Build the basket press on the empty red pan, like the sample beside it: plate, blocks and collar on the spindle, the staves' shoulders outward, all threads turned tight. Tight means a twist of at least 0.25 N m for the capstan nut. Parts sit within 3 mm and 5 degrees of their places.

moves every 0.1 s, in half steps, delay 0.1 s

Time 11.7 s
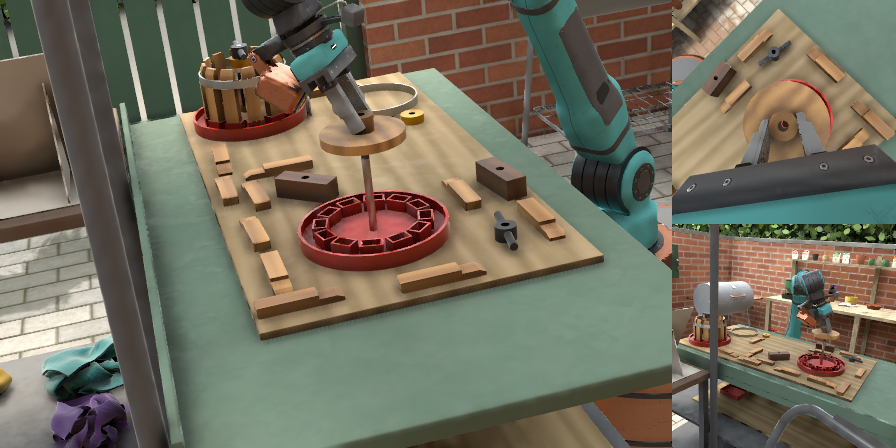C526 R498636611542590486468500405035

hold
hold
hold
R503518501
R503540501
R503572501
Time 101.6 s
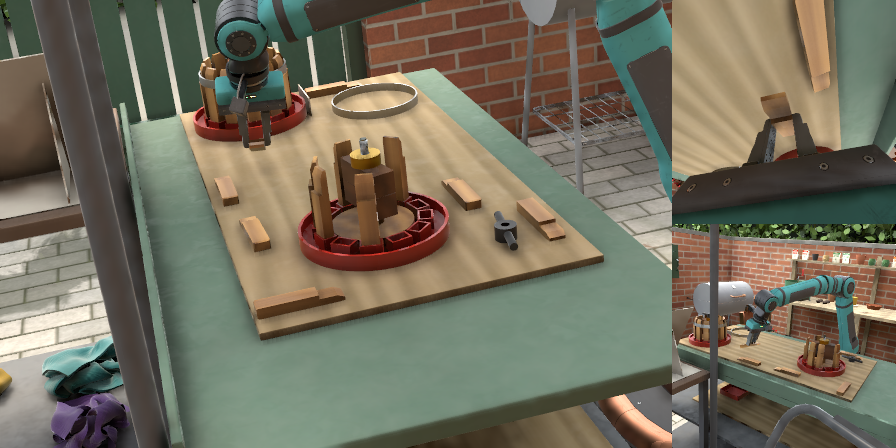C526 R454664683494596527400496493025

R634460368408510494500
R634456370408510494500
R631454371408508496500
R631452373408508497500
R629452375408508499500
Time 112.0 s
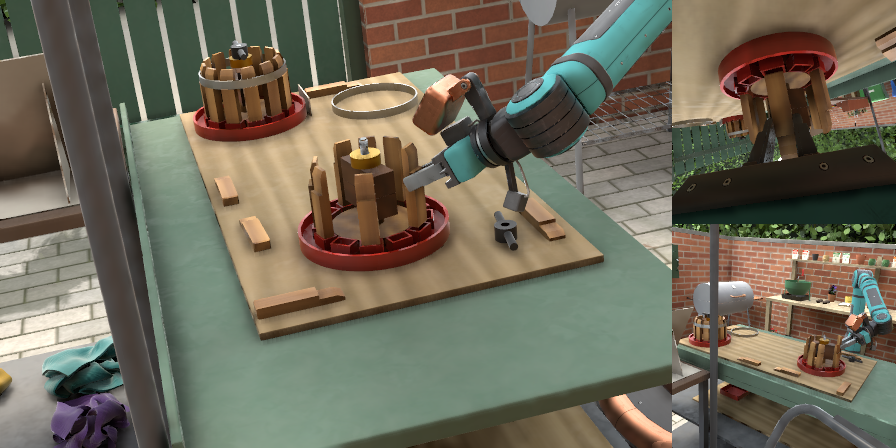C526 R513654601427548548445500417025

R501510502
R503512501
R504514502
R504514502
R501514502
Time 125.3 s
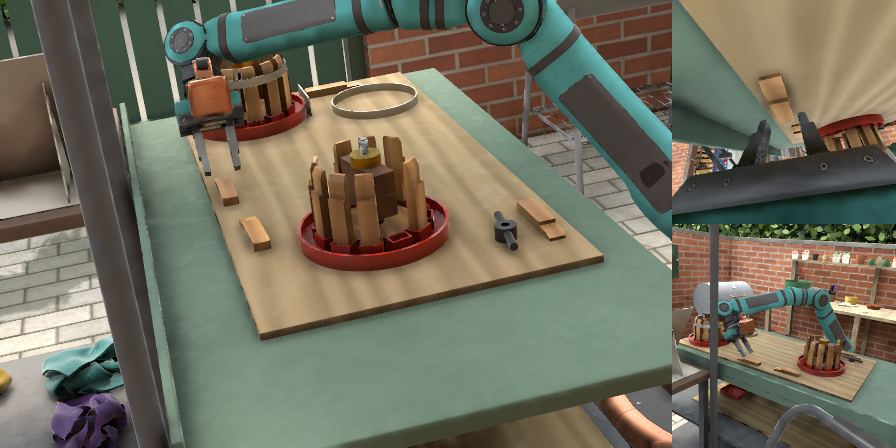C526 R437670671515574435597500522040

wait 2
R501508496
R501520496
R500530498
R502532498
R502528498
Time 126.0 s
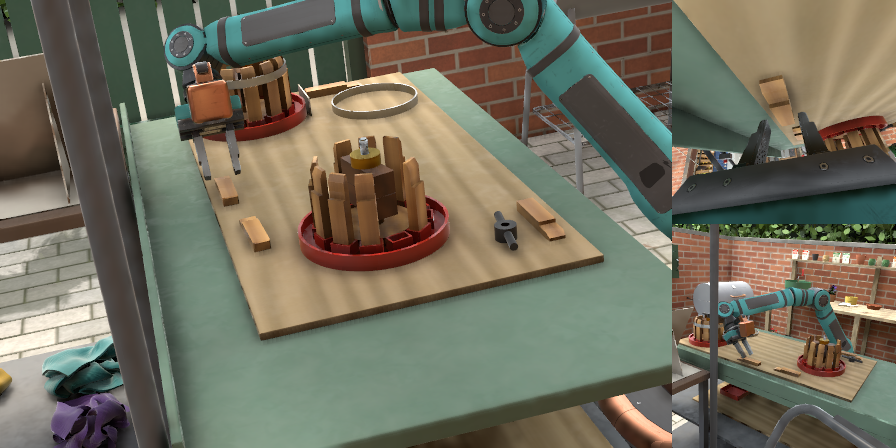C526 R437673671515574435597500522040

R502520498
R502512498
hold
hold
R500498498500498502460
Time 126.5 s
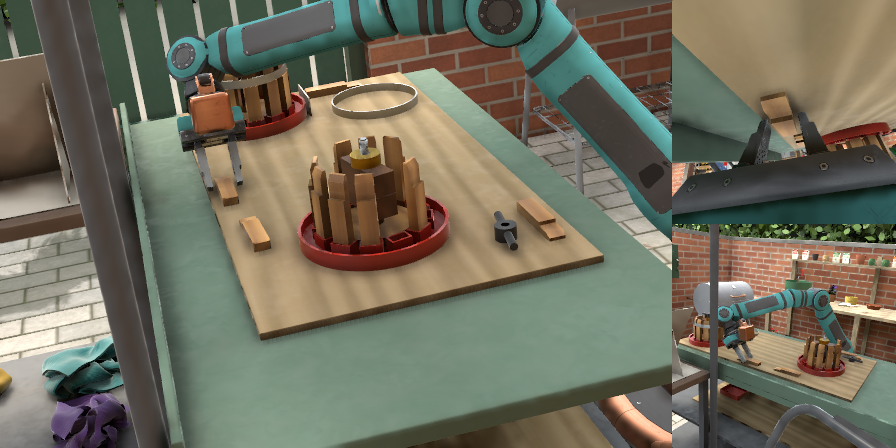C526 R437677671515574435597500522040

hold
hold
R502498499500500500500
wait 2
R502482499
R501466494502500500500
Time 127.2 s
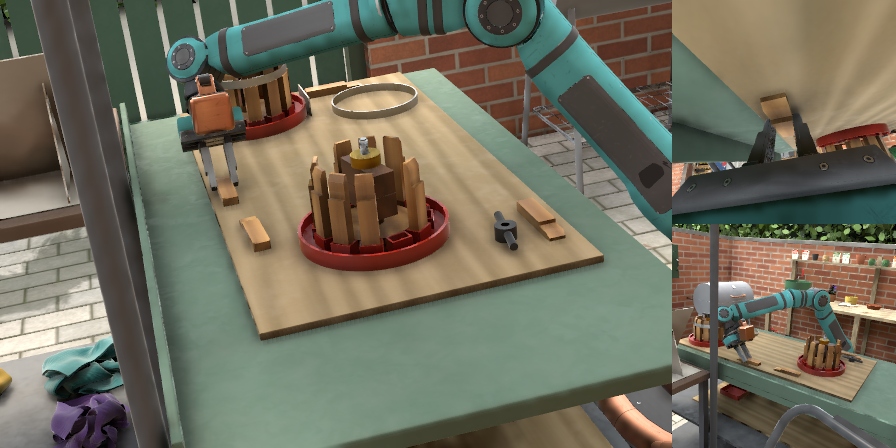C526 R437677671515574435597500523025

R498440481511498498500
R497424462523498497500
R500430422540496495500
R507448386555494493500
R518466358562492492500
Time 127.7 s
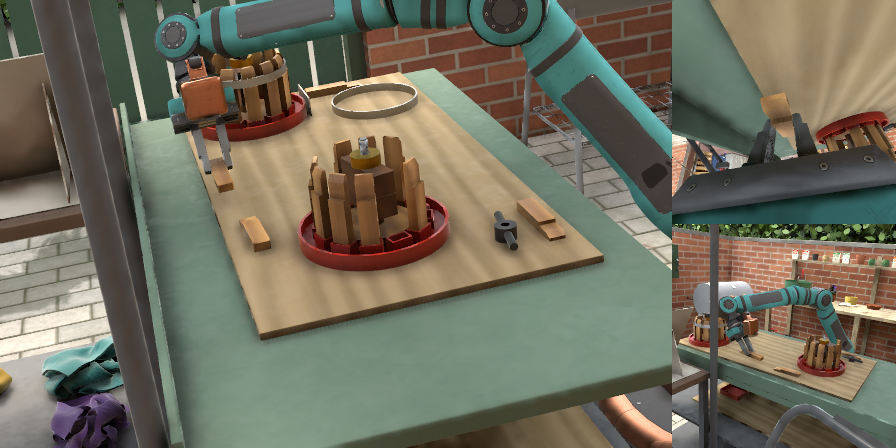C526 R436667664517581445597495524025

R528472346561492495500
R540476345558490498500
R550476348556490500500
R562476351553490503500
R570478353550490505500
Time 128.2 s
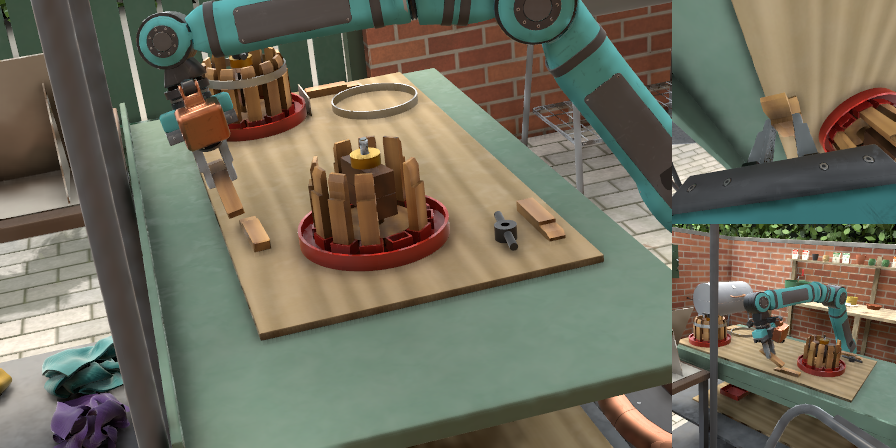C526 R442662636522596482595483525025

R577476357549488509500
R585476361549486511500
R592474367548486513500
R599474374547484517500
R608474383547484519500
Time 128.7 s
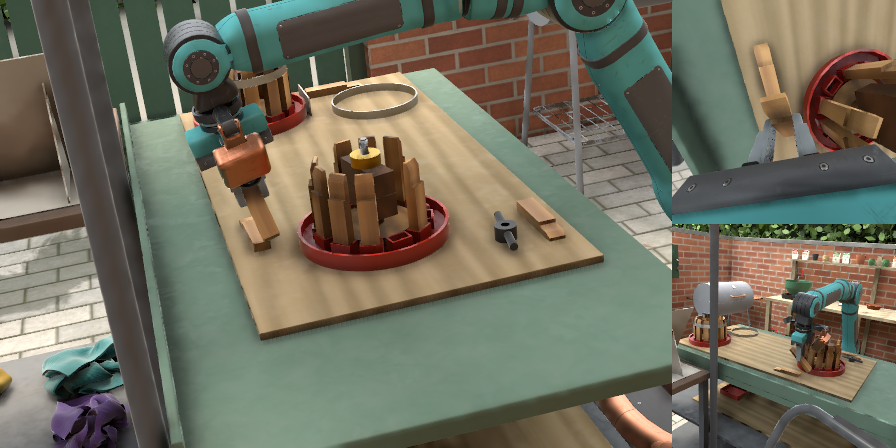C526 R457658608516597516594480527025

R617472390545482523500
R627472402545482526500
R635470414546480529500
R644470433544480533500
R651468454545478536500
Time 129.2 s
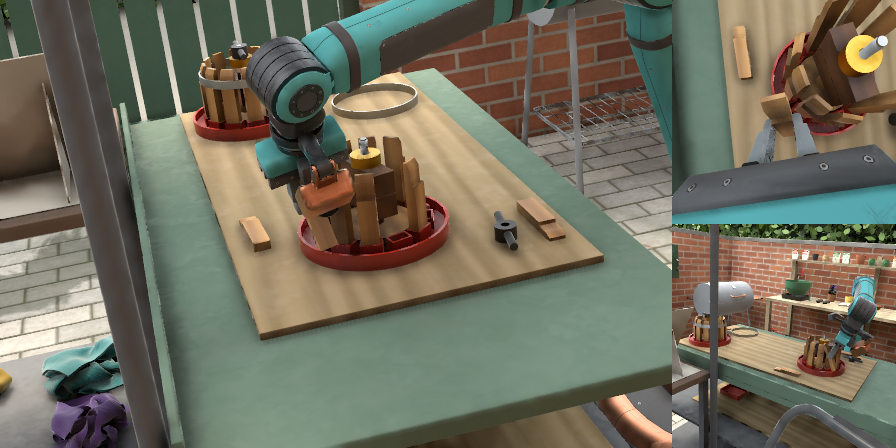C526 R480654588497588547594486532025

R654472485542478538500
R646478515538478540500
R604500541528482531500
R556522557519488521500
R515532553
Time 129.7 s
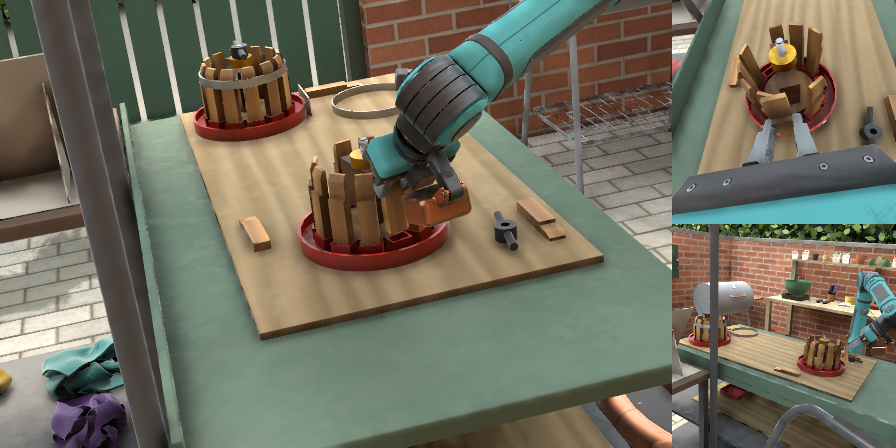C526 R506650587470570565590499543025

R498530541
R496518525
hold
hold
hold
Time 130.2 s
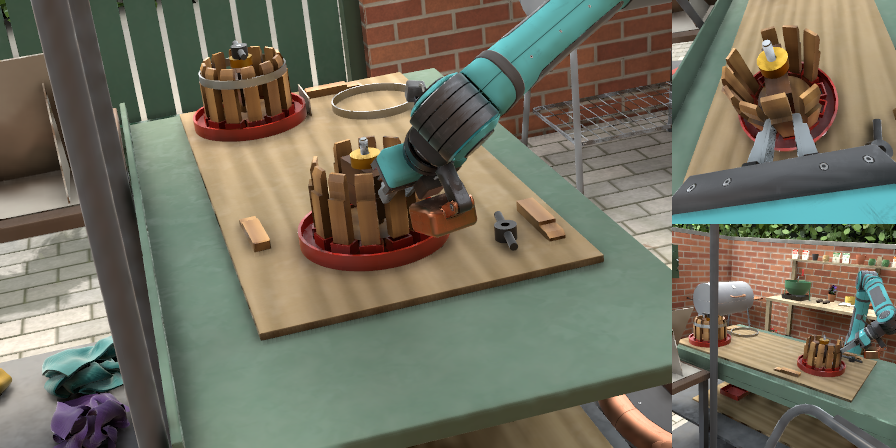C526 R506655593467567566589500545025

hold
hold
hold
R502496505
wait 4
R503498504
R503500504
R503502504
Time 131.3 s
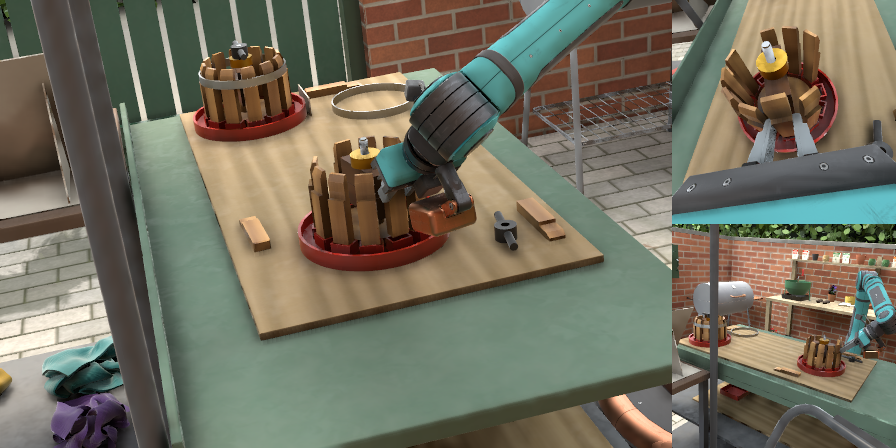C526 R506655594467567566590500545025

R501506503
R502510501
R502512501498500499500
R502514501
R503514504
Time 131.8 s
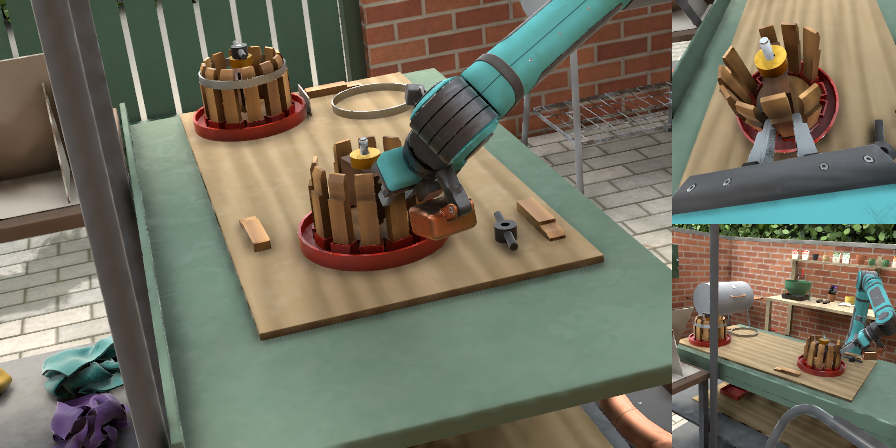C526 R506657594467567566590500545025

R501514503
R502514501
R502512501
R502510501
hold
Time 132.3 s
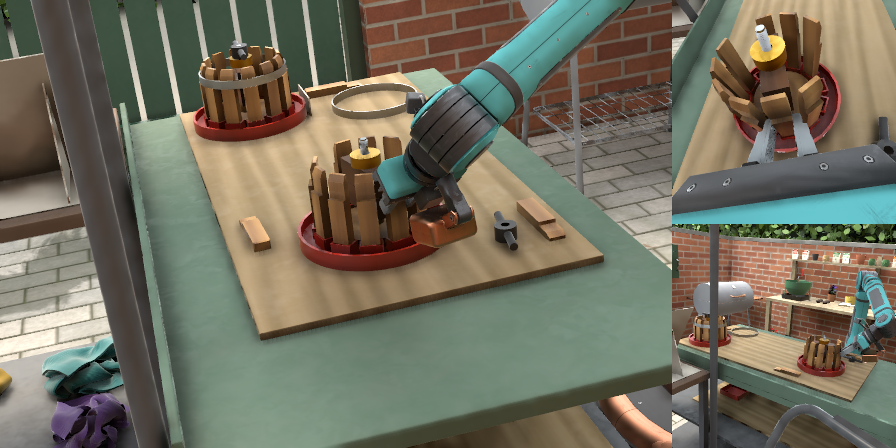C526 R506660594467568566590500545025

hold
hold
R504498502500500500510
R503498504500500500506
hold
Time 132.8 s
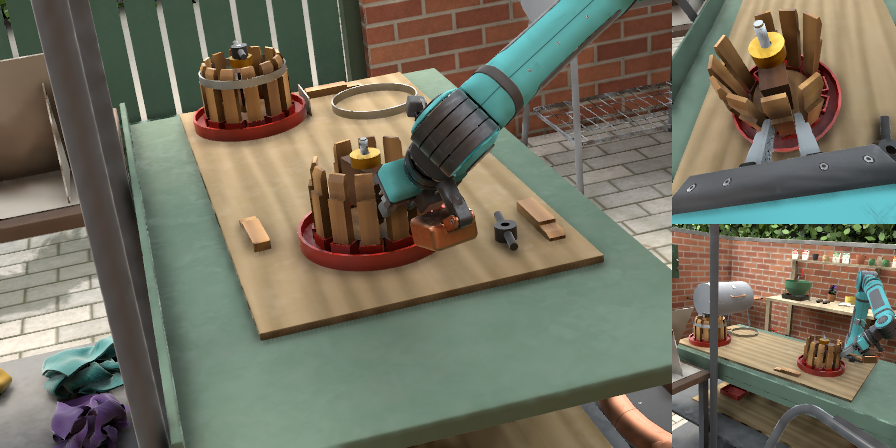C526 R506661594467567566589500545033

hold
R504492496
R509482487
R524472479498502499500
R547470479494504499500
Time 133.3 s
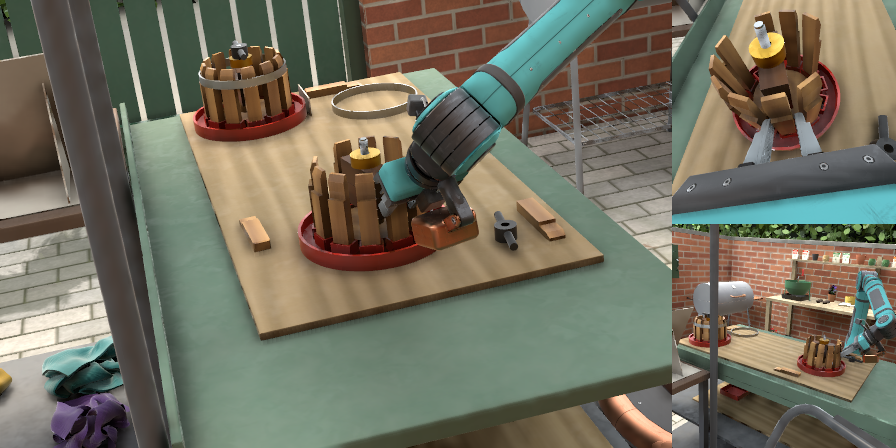C526 R507660593467567566590500545031

R582480492490508497500
R619500516485514495500
R648518538481518493509
R661530552477522492500
R668534555478522491500
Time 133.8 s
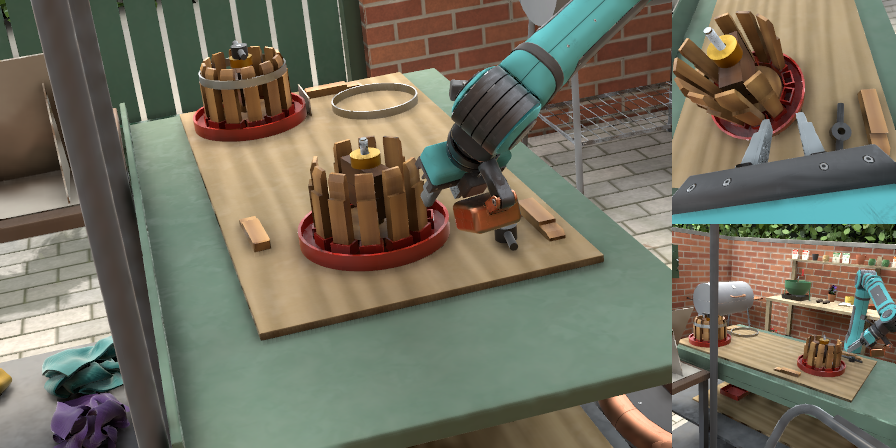C526 R525659594473573563592501538040

R667536556476524490500
R654536552477522492500
R629534543481518494500
R593534530487512494500
R555534517493508496500
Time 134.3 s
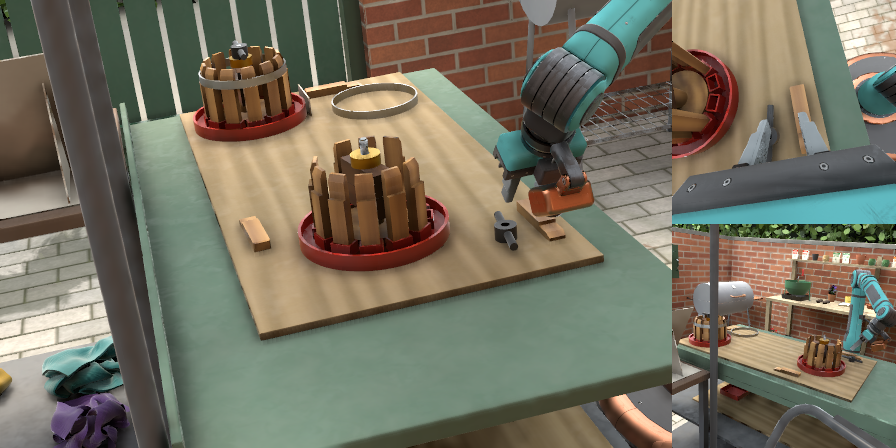C526 R554666604485582555597501525040

R527528509
hold
R504508501
hold
hold
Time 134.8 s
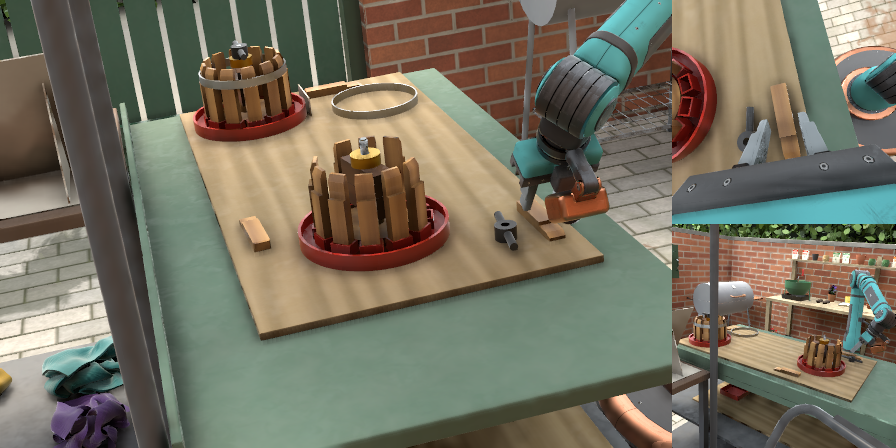C526 R559670605487584553597500523040

hold
hold
hold
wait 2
R502508500
R502520499
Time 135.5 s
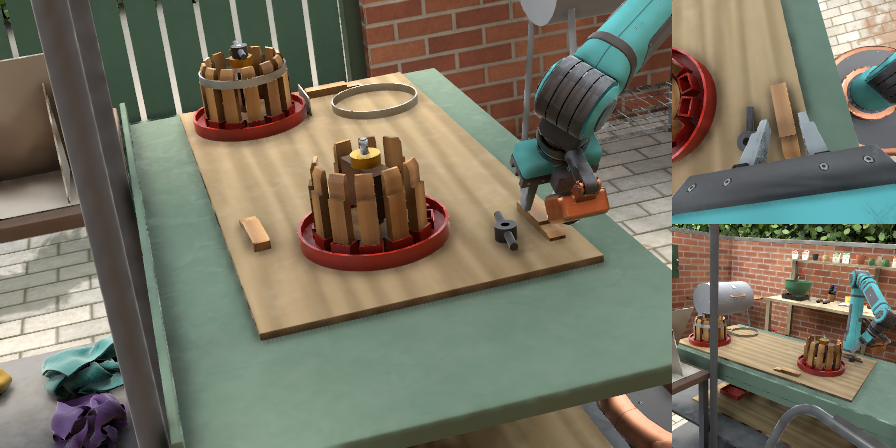C526 R558670605488584553597500523040

R502530499
R502532499
R502528500
R502522500
R502514500
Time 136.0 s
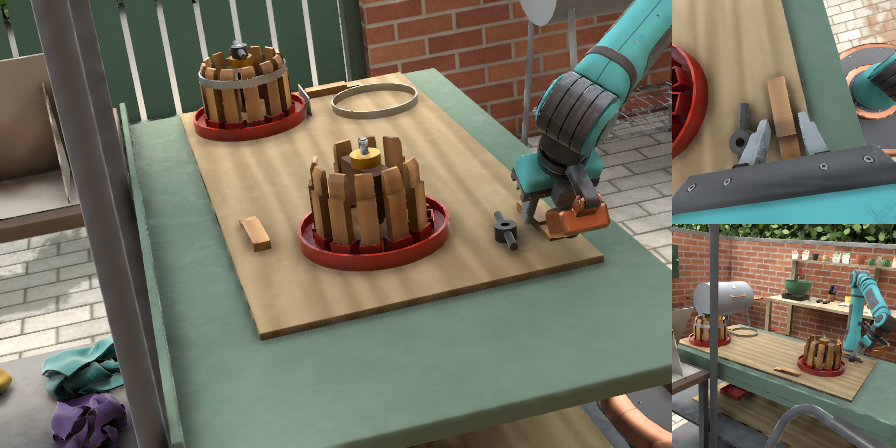C526 R559676605488584553597500523040

hold
hold
R501498502500500500460
hold
hold
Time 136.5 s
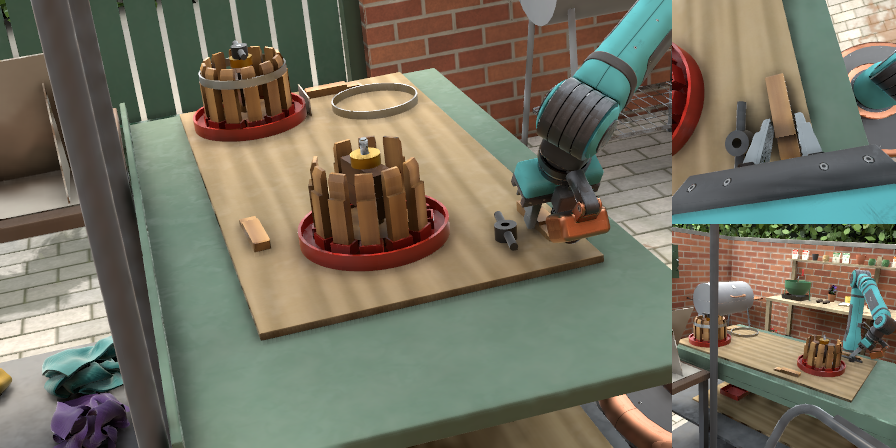C526 R559677605488584553597500523025

R502498500
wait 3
R501482502
R500466502498502501500
R495448505485508503500
R486440509469516503500
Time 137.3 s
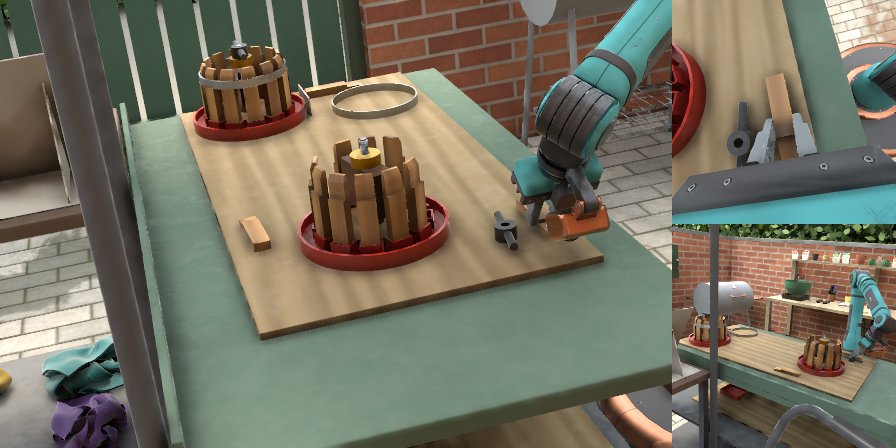C526 R558676605488584553597500523025

R474446515449526507500
R464456517434534511500
R456466519426542518500
R449470521423546522500
R445468522423548527500
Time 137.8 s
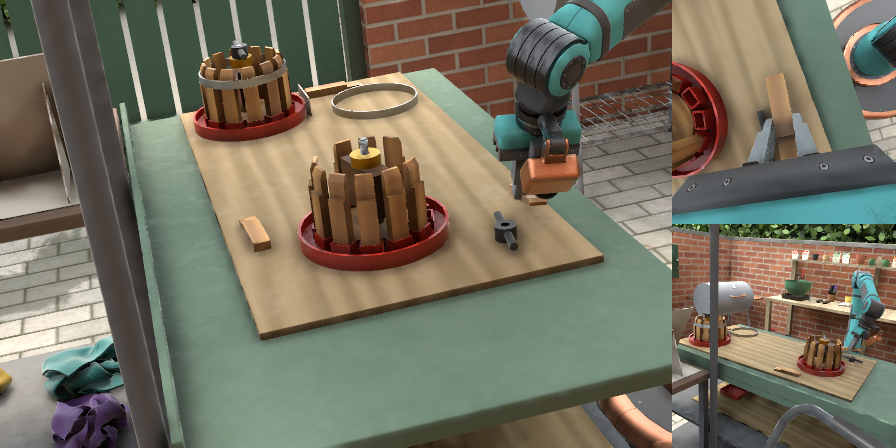C526 R553667607490596526600509504025

R443468524425550528500
R441466527427552532500
R438462528429554534500
R436460531431556534500
R434460534433558537500
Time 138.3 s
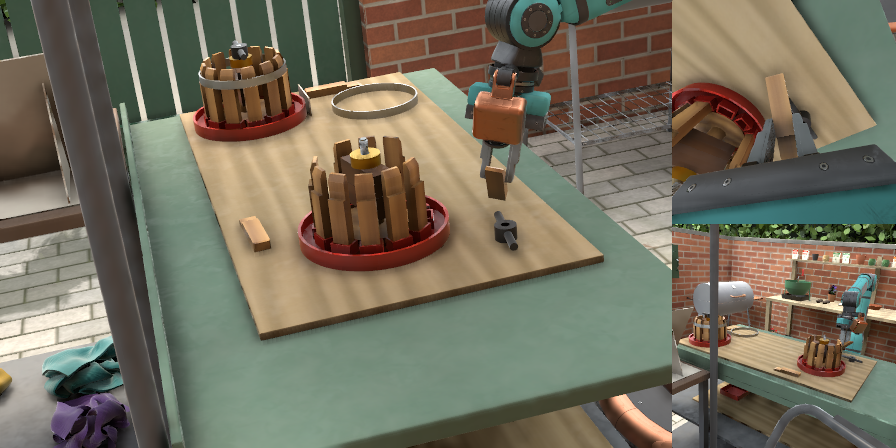C526 R542661611474595483592518465025

R432458538434560537500
R432458542436562537500
R431456545437562536500
R429462544441560533500
R427480531452550527500
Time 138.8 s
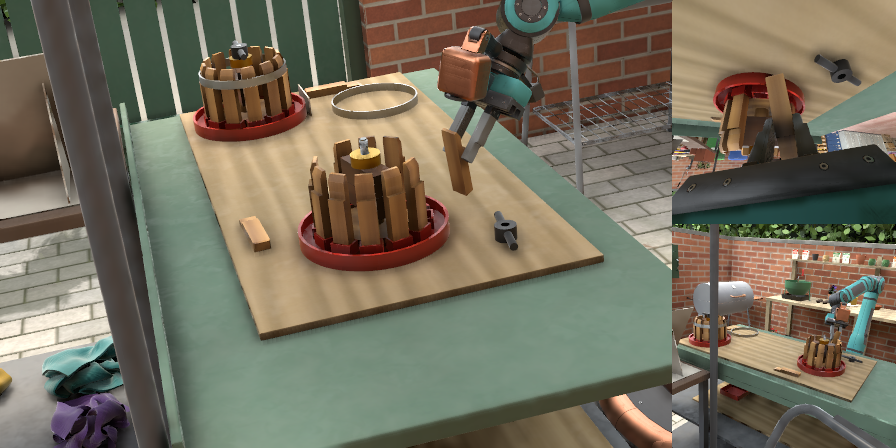C526 R529653618443572461566512426025

R429504515466538519500
R441520500481524512500
R457526492
hold
R489510495
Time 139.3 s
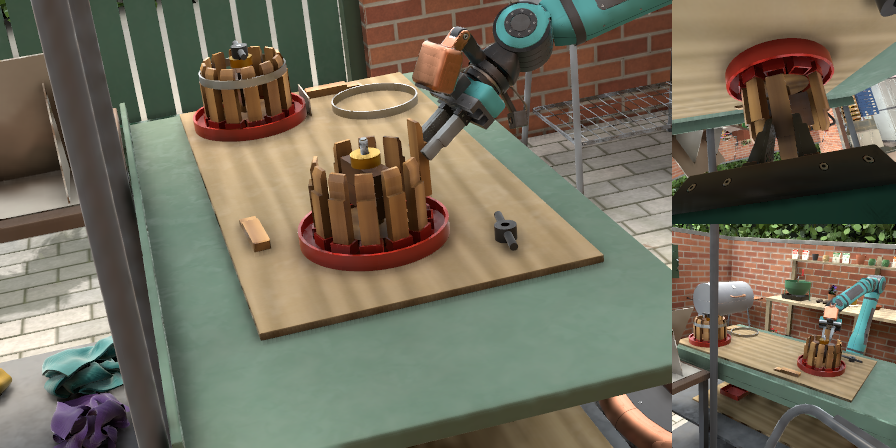C526 R516653621425555463545500411025

hold
hold
hold
R503498499
hold
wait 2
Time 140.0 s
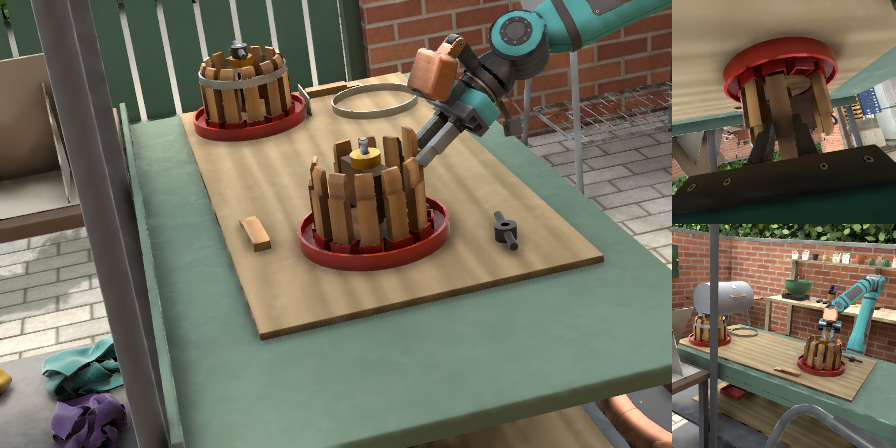C526 R515655621425555463544500410025

R504496497
hold
hold
R503498499
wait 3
R500500500
R500504500
R500510500
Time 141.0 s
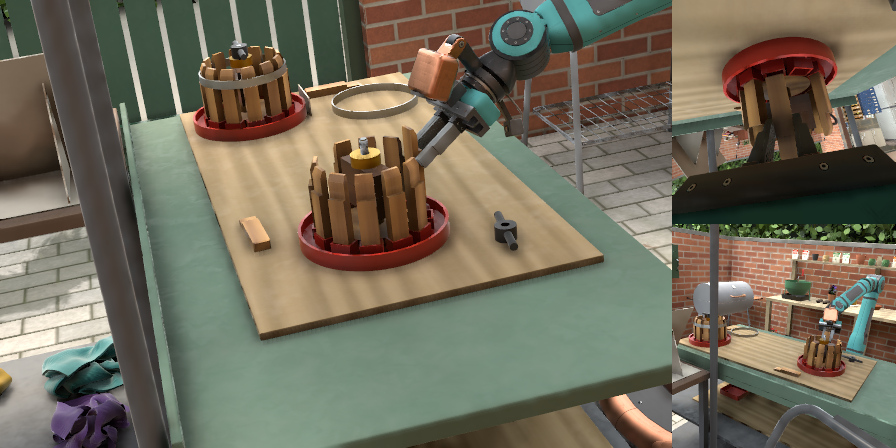C526 R515655620425555463544500410025

R503512499
R503514499
R503514499
R502514501
R502514501
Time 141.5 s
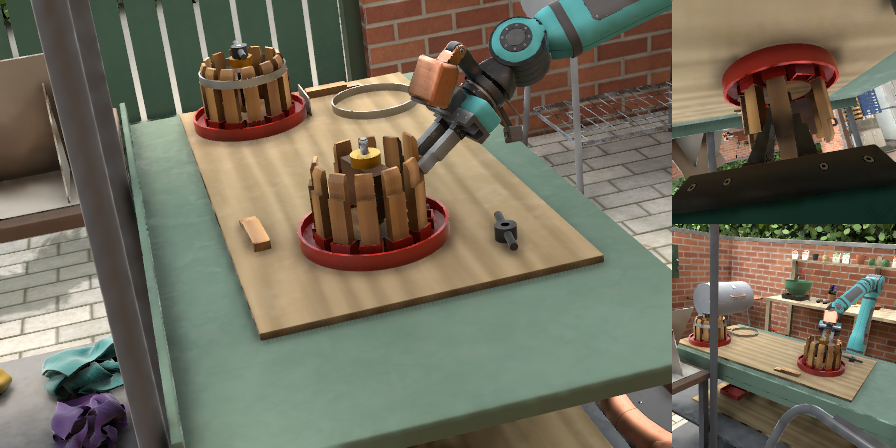C526 R515657620425555463544500410025

R502514501
R503512499
R503508499
hold
hold
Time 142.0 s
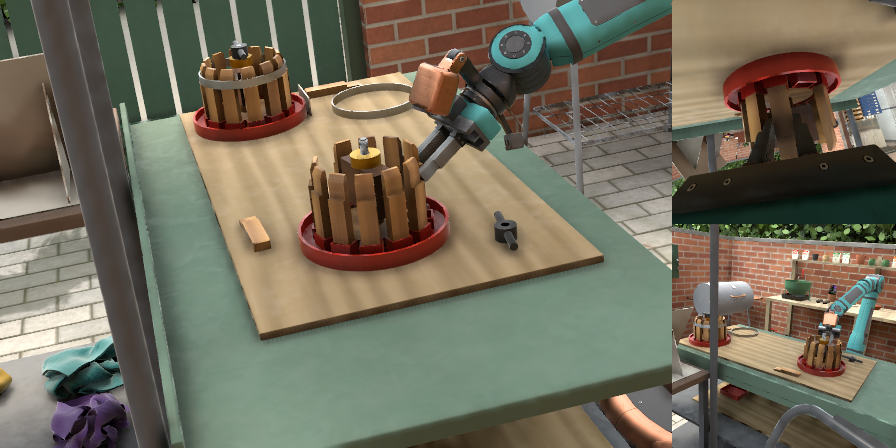C526 R515660620425555463544500410025

hold
R502500501498498499510
R502500501498498499506
hold
R502498501500500500500
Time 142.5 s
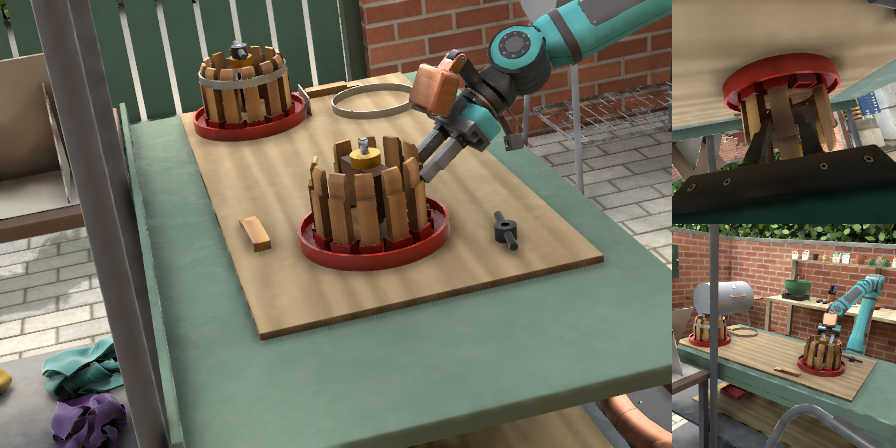C526 R515661620425555462545499411031

R506494501
R517486506
R526478520502502501500
R530472547502506501500
R524474581503510499509
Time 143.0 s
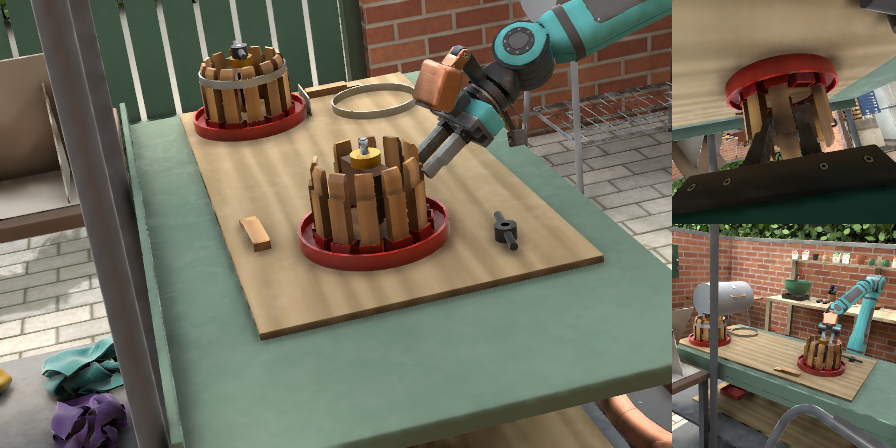C526 R517659622425555463544500410031

R505486621503516495500
R483498653503520493500
R468508672504524491500
R460512683504524491500
R460514686502522490500
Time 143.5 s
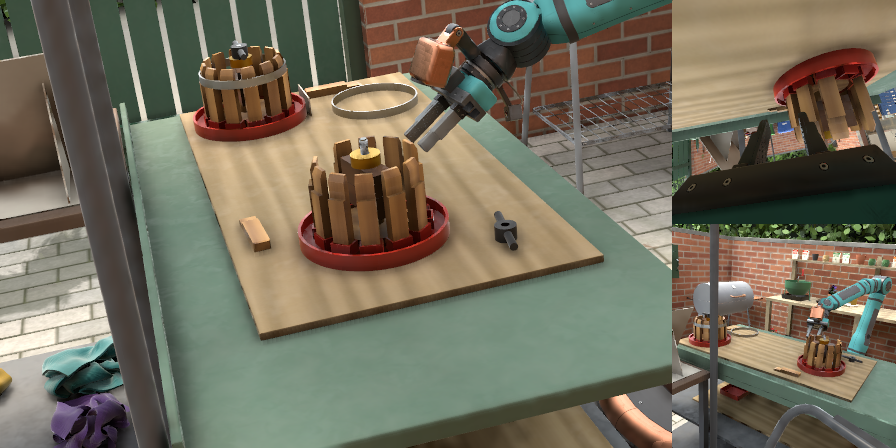C526 R516657646423558472534500406040

R460512687501520490500
R461512687501518492500
R460512686500518492500
R461512684500516492500
R461512684500514492500
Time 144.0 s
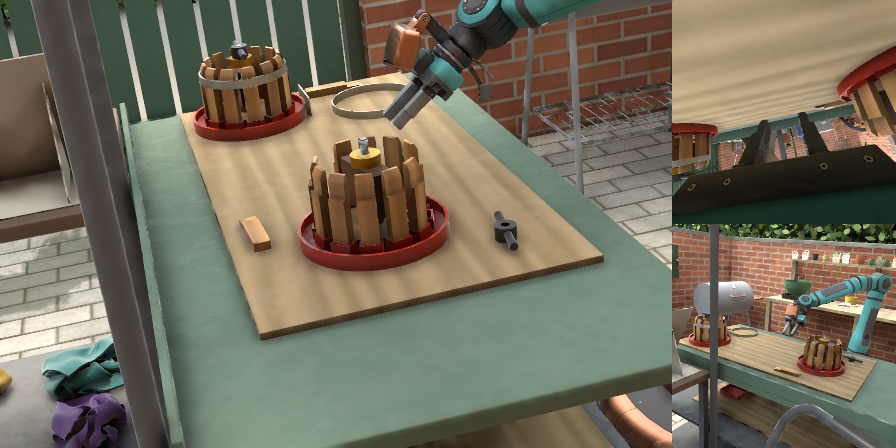C526 R508660681424562481523498403040

R461512684499510494500
R460512684499508496500
R461512684
R461512682498504498500
R460510682
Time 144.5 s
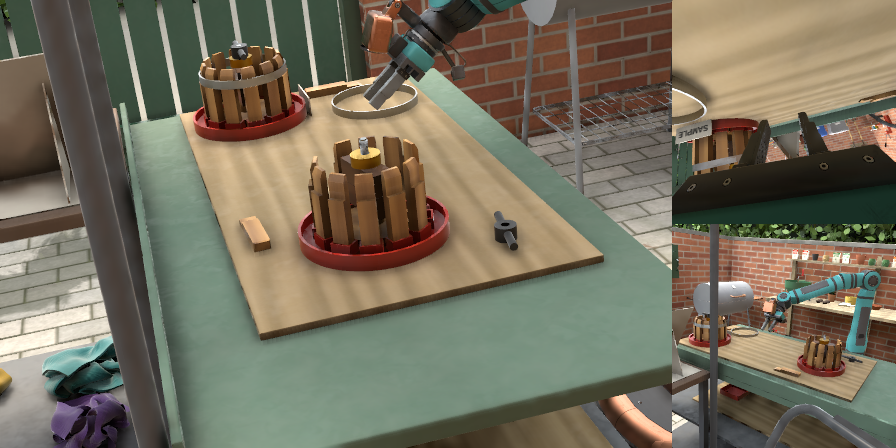C526 R500662716426565485517496402040

R461510680
R459510680500500502500
R460510678502498502500
R460508678501496504500
R461508676503494505500
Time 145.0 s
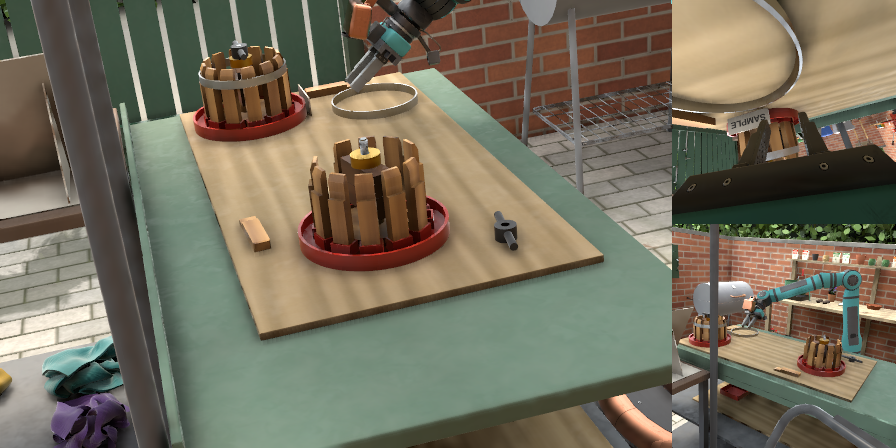C526 R492664751426565484517495402040

R461508674505494507500
R462508666505494507500
R468510640505494507500
R475512607505494507500
R486520564
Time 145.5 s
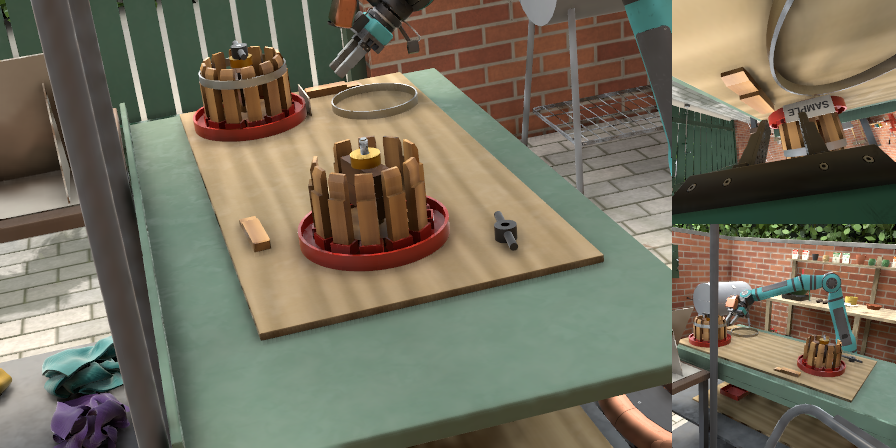C526 R485667783424563482522498402040

R495522532
R500518510
hold
hold
hold
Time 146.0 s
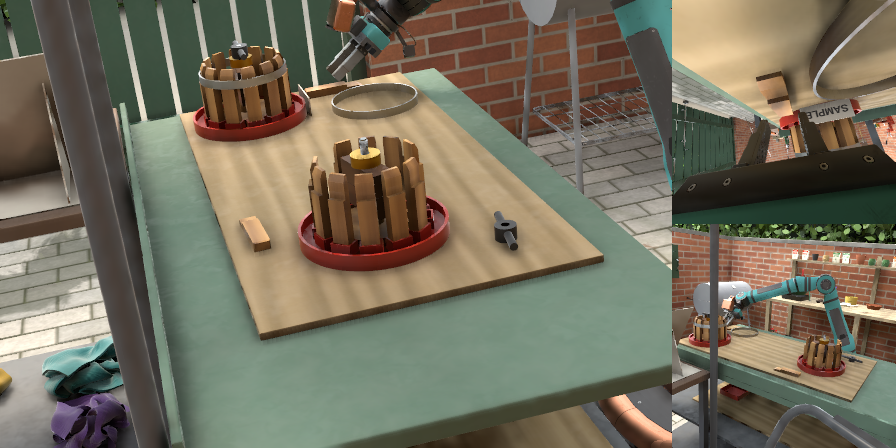C526 R484670789423562481523500403040

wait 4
R501496496
hold
hold
hold
R502506499
R504518499
R504526499
R502528499
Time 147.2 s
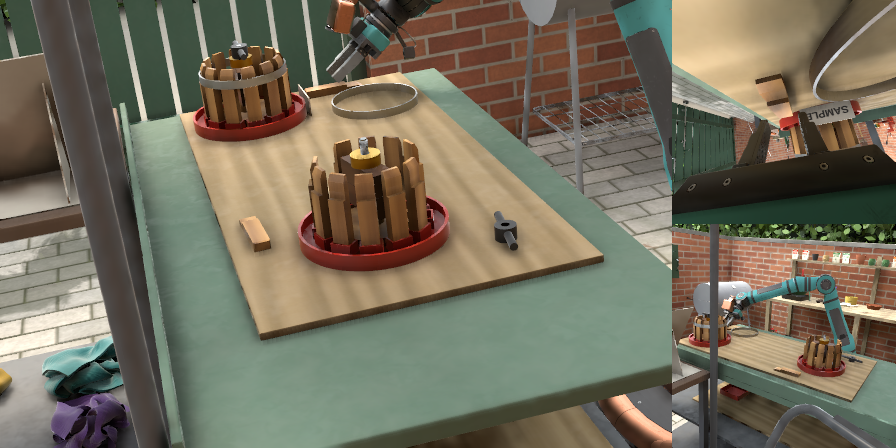C526 R483671788423562482523500403040

R502522499
R502518499
hold
hold
R500500498
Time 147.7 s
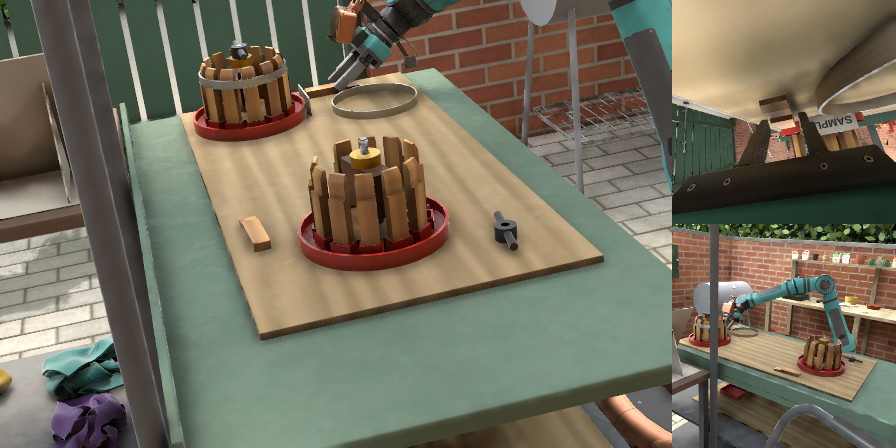C526 R484676789423561482523500403040

R500498498500500500460
hold
hold
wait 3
R502482499
R504464493498500500500
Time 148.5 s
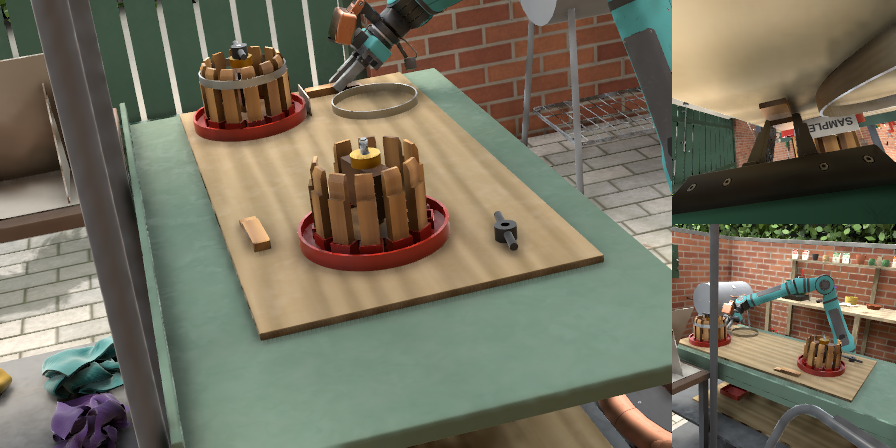C526 R484677789423561482523500403025

R512448466491500496500
R523440431480502489500
R534448385468502480500
R542458350455504471500
R542472325451504464500
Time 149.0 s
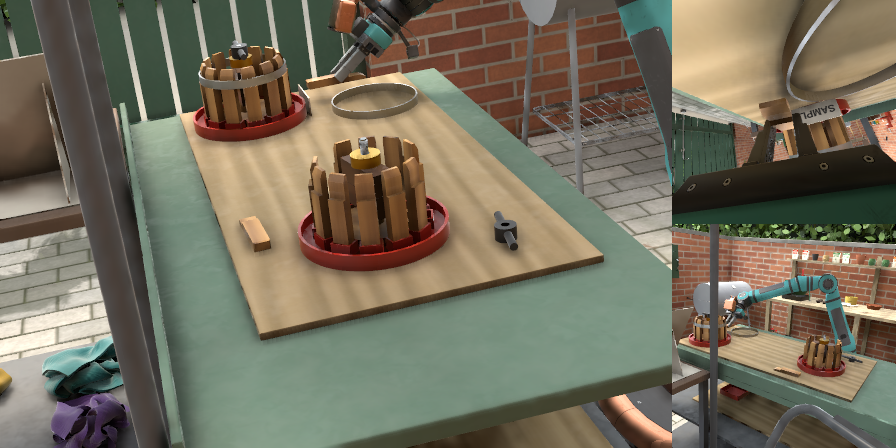C526 R486669781426563477522491403025

R541476314447504460500
R535478309450502455500
R530476308450502450500
R521476309456500446500
R514474308460500442500
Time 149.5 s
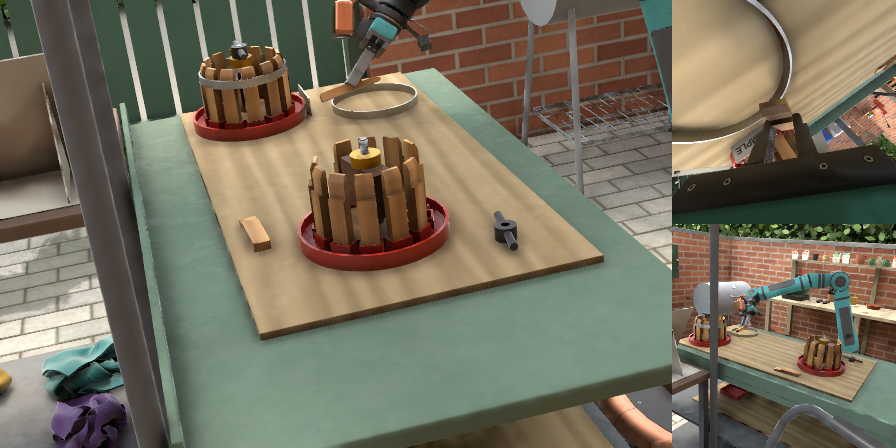C526 R493664747442570457512455411025

R507476310466498438500
R501474310470498436500
R494474312476498434500
R488474314482498433500
R481474317489496433500
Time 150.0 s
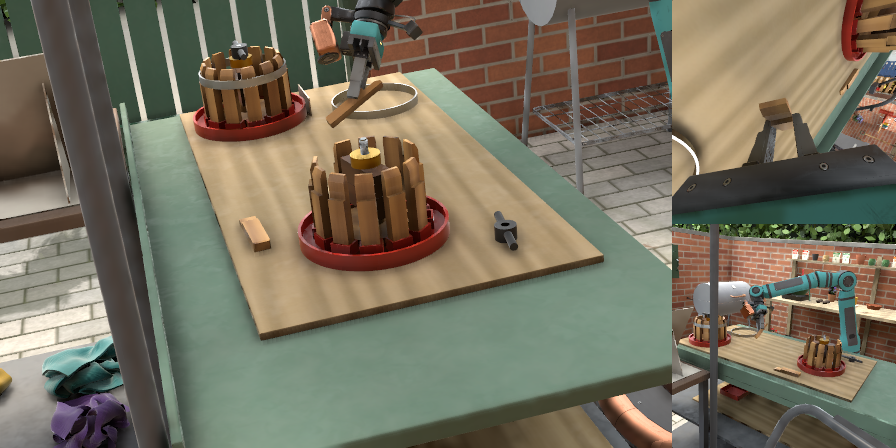C526 R494660711472575440490436424025

R476472319496496433500
R469474320503496432500
R465474324510498433500
R461474325516498435500
R458474327521498439500
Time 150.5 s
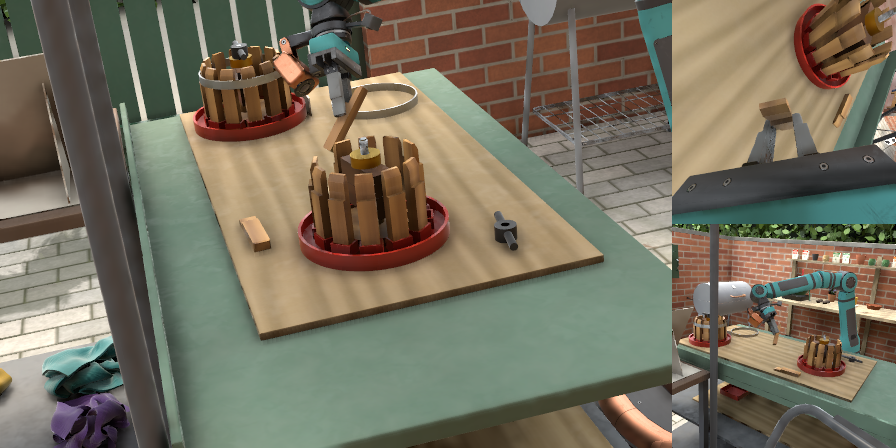C526 R489656677507579439464445425025

R453476328528500442500
R453478329533500444500
R454482329539502449500
R460490337540504454500
R481504358535504466500
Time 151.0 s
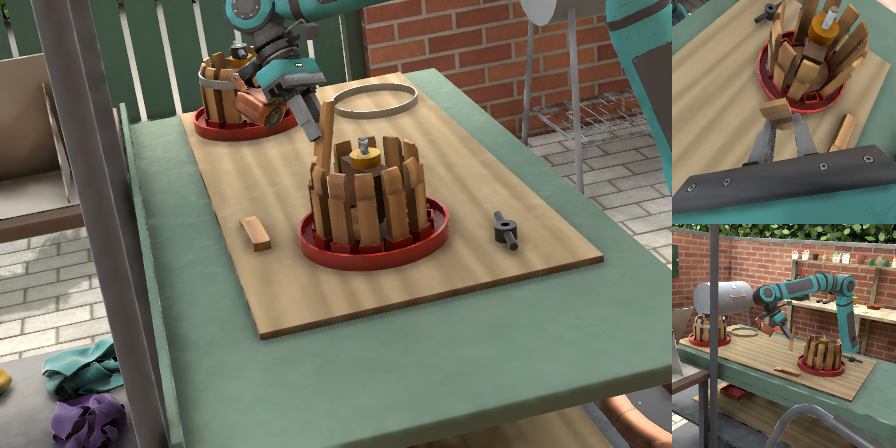C526 R480652645539580453448477418025

R504518388524502478500
R520524425
R525524457506500494500
R518516481
hold
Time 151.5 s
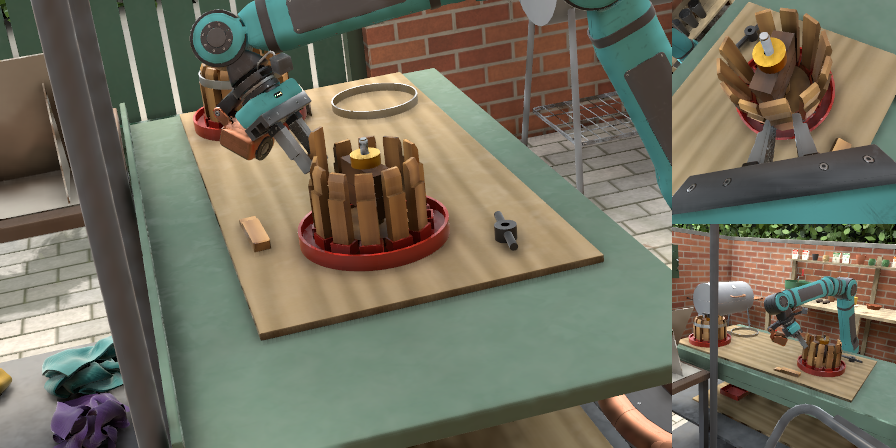C526 R479655624551579466445500417025

hold
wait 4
R502498503
hold
hold
hold
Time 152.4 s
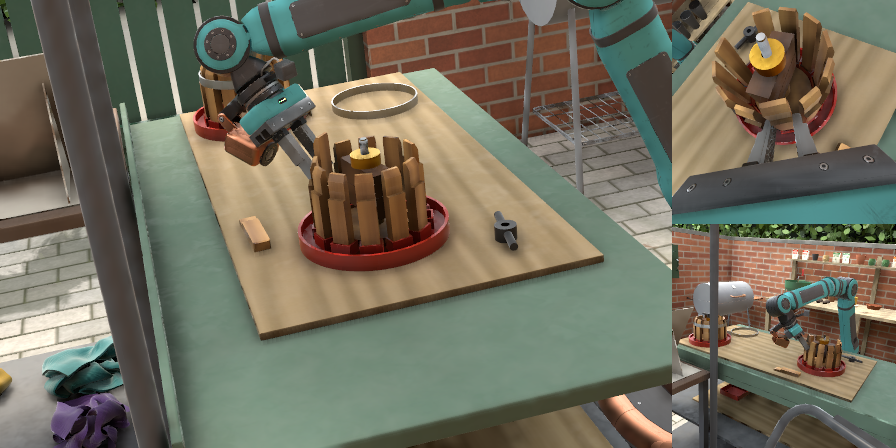C526 R481656623552579466445500417025

hold
R501498502
R501500502
R501504502
R503510501
R503512501
R503514501
R503514501
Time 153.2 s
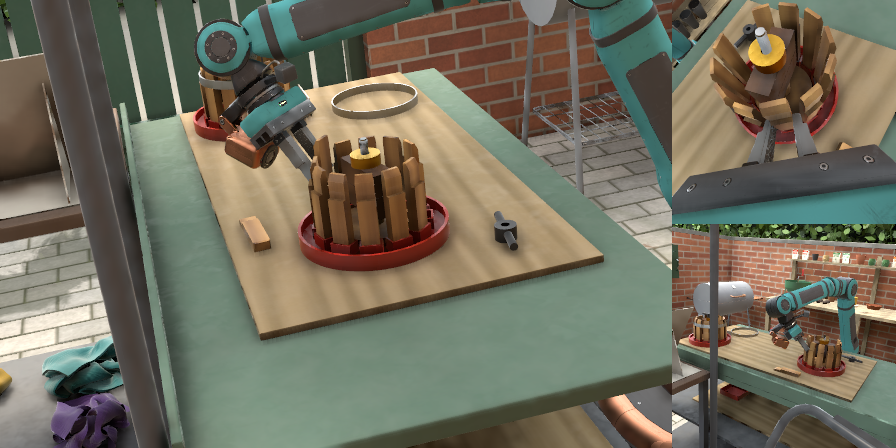C526 R481658623552579466445500417025

R501514502
R501514502
R501514502
R503512501
hold
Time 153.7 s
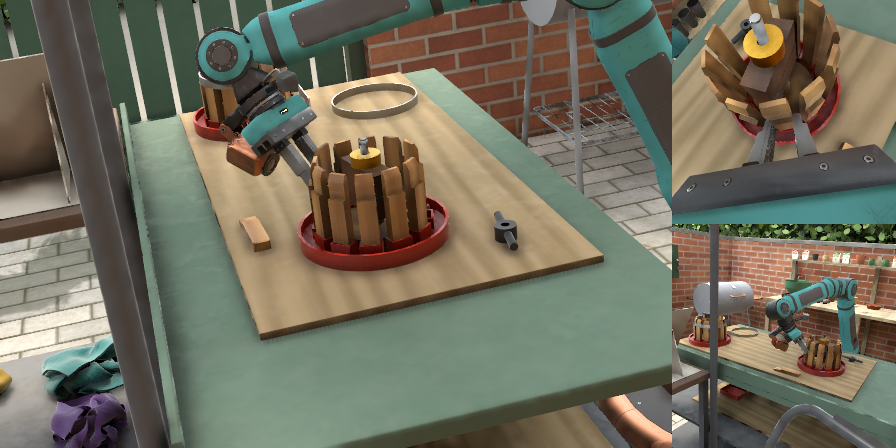C526 R481661623552579466445500417025

hold
hold
R501498502500500500510
R501498502500500500506
hold
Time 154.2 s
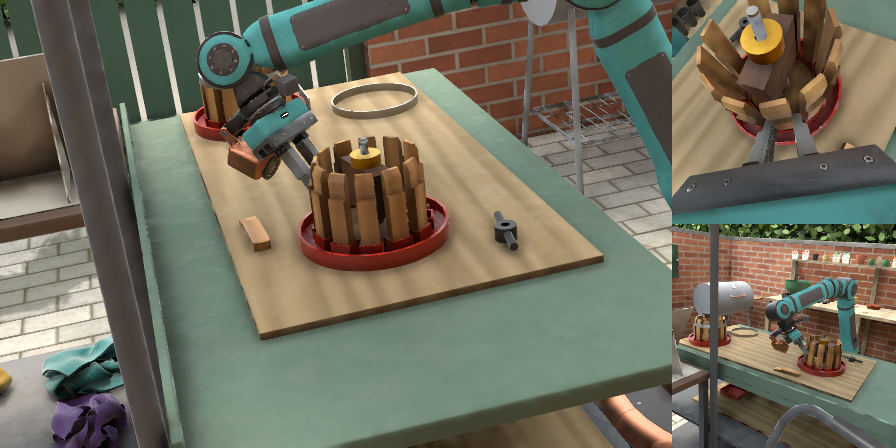C526 R481662623552579466445500417026

hold
hold
R498490504
R491480508
R473472513501506502500
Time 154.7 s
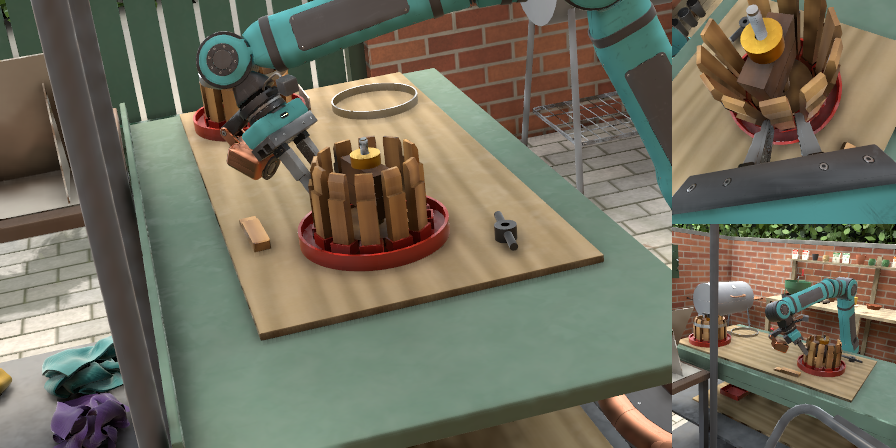C526 R480662623552579466445500417031

R454468518503516505500
R436488516508534509500
R424512509512550511509
R415536504514564512500
R411548501513574512500
